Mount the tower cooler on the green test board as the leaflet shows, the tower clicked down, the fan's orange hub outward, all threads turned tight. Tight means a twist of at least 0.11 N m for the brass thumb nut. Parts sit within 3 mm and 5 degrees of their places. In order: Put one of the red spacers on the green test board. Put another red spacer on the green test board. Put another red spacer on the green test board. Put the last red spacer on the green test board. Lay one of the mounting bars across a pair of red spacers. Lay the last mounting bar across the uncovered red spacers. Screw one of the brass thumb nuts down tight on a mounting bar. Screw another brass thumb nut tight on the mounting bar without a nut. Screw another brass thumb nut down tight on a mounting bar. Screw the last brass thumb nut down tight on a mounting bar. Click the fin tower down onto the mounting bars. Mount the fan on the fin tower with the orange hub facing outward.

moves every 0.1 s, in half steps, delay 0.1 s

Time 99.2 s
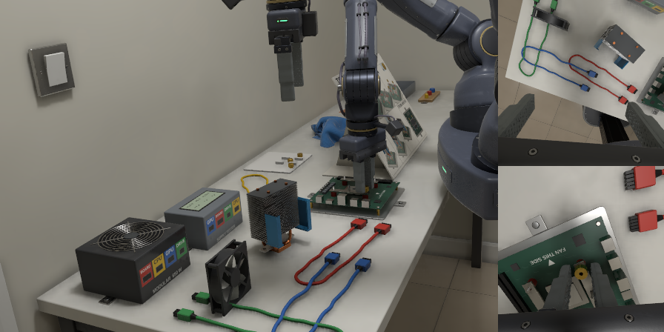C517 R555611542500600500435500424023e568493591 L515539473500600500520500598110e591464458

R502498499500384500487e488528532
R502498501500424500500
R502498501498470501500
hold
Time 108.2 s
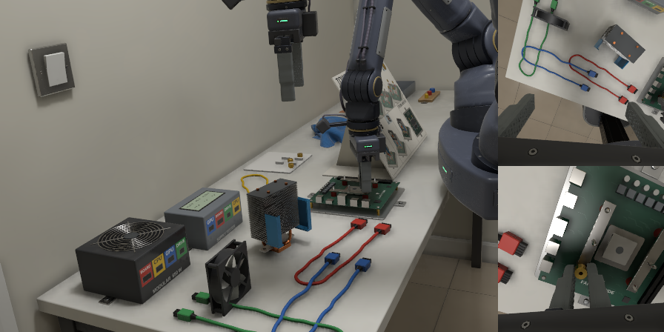C517 R556611541500600500514500599014e577482569 L515539473500600500520500598110e591464458

R499500502500622500500
R499500502500626500500
R499500502502624501500
R501498504502624501500
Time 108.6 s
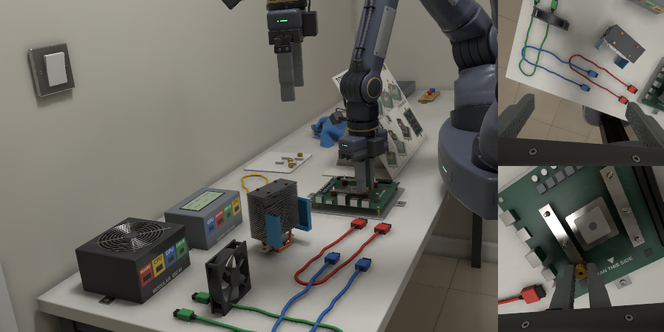C517 R556611541500600499586500552014e580480560 L515539473500600500520500598110e591464458

R501498504502626501500e520500457
R501498504500624500500
R501498504500626500500
R501498504500600500510
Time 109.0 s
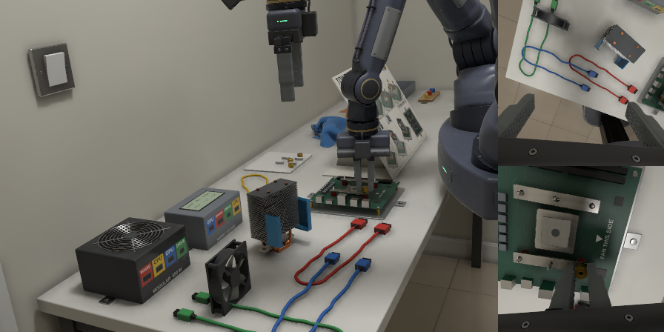C517 R555611541500600499594500465014e584480551 L515539473500600500520500598110e591464458

R501498504502550499509
hold
R501498504501500502500
hold
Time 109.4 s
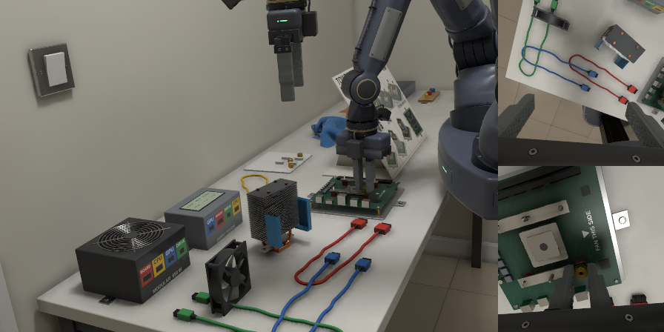C517 R555611542500600500577500436022e586480546 L515539473500600500520500598110e591464458

R504500501
R504500499500472500500
R504500501500426500500
R502498501500390500500
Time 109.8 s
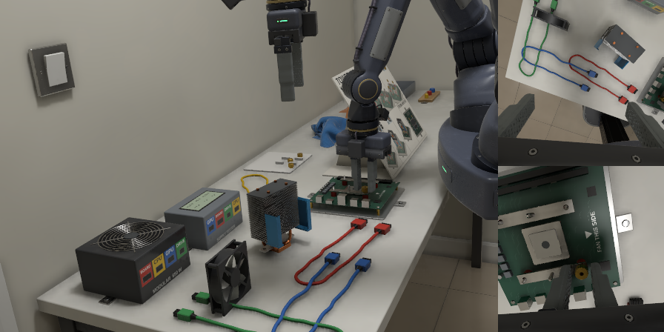C517 R555611542499600500585500447023e586480547 L515539473500600500520500598110e591464458

R502498501500374500500
R501500502500374500500
R502500501500378500500
R502498501500374500500
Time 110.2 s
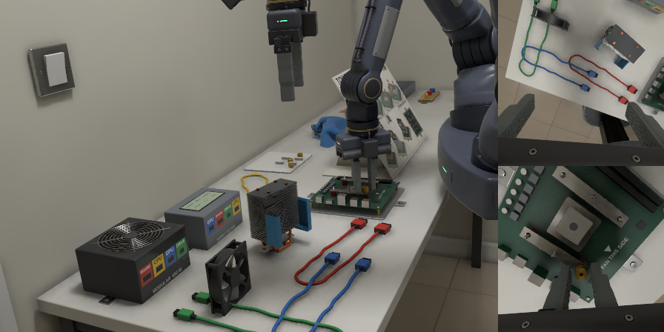C517 R555611542500600500595500532023e583480555 L515539473500600500520500598110e591464458

R502498501500378500500e480506547
R502500501500376500500
R502500501500378500500
R502498499500376500500
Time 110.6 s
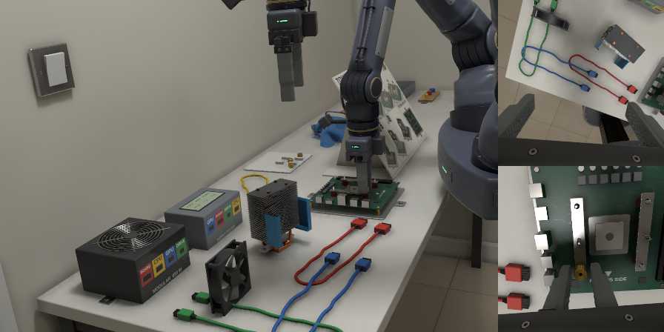C517 R555611542500600500535500594023e579481564 L515539473500600500520500598110e591464458

R502498501500376500500
R501500502500376500500e477518552
R502500501500374500500
R502500501500378500500
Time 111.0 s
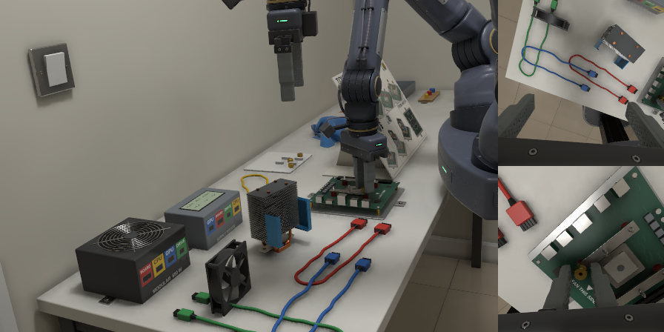C517 R555611542500600500449500586023e574483574 L515539473500600500520500598110e591464458

R502498501500374500500
R502498501500376500500
R502500499500374500500
R502500501500378500500
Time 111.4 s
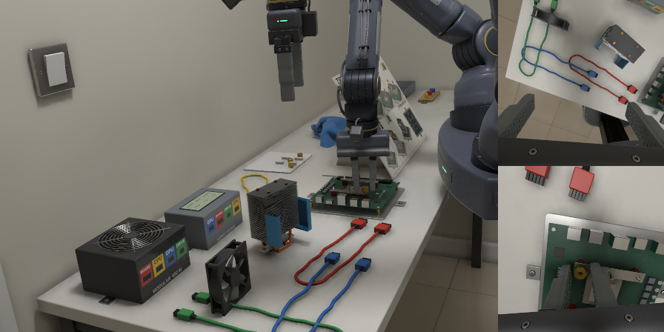C517 R555611542500600500401500514023e571488584 L515539473500600500520500598110e591464458

R502500501498376501500
R502498501498374501500
R502500501500374500500
R502500499501376502500
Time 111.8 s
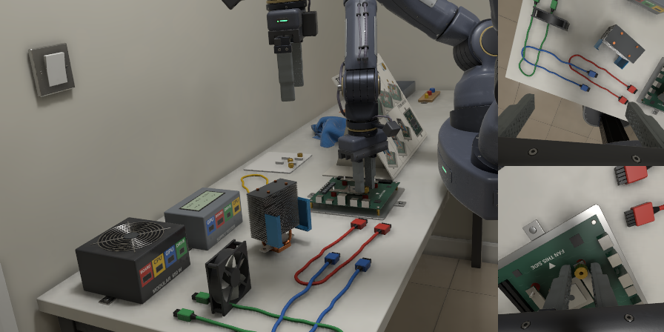C517 R555611542500600500427500431023e568493592 L515539473500600500520500598110e591464458

R502500499500376500500e488530532
R502498501500402500487
R501498502500448500500
hold
